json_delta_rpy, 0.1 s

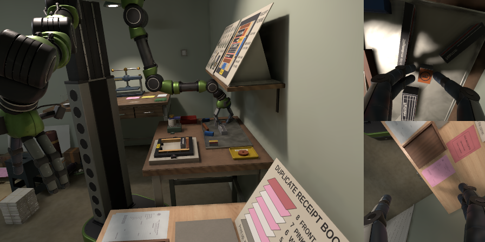R 529 -682 253, 0 0 -100, 100 0 0, 126, tips 0 -75 146, 12 74 147, -12 74 147. L 502 433 32, -3 -3 -100, 83 56 -4, 33, tips 0 26 145, 12 -25 147, -12 -25 147. Base. Camera 1013 -891 473, -50 82 -29, 86 50 -7

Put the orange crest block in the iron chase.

{"left": {"grip": 0.23, "thumb": {"thumb_x": 0.0, "thumb_y": -3.1, "thumb_z": 0.0}, "index": {"index_x": 0.0, "index_y": 3.3, "index_z": 0.0}, "middle": {"middle_x": 0.0, "middle_y": 5.1, "middle_z": 0.1}}}
